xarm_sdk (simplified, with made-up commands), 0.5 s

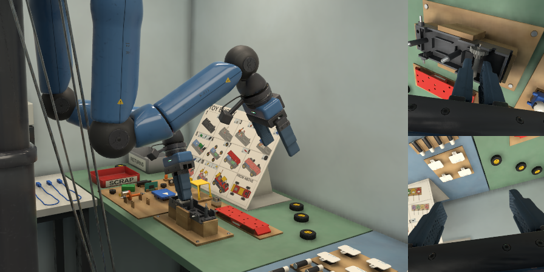R 439 -282 294, 50 -7 -86, 14 99 0, 94. L 393 51 74, 0 -40 -92, 0 92 -40, 15. Base. Camera -414 -1189 595, 56 80 -23, 82 -57 2
right.set_servo_cartesian([439.4, -281.7, 294.4, -179.7, 30.2, 172.1])
right.set_gripper_position(850)
left.set_servo_cartesian([392.7, 50.9, 73.5, -156.3, 0.0, -180.0])
left.set_gripper_position(133)
base.move(0.0, 0.0, 0.0)

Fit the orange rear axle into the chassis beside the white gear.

right.set_servo_cartesian([439.3, -281.6, 294.4, -179.7, 30.2, 172.1])
left.set_servo_cartesian([383.6, 97.3, 98.0, -160.2, 4.8, -193.2])
left.set_gripper_position(494)
base.move(-0.1, 0.2, 0.0)
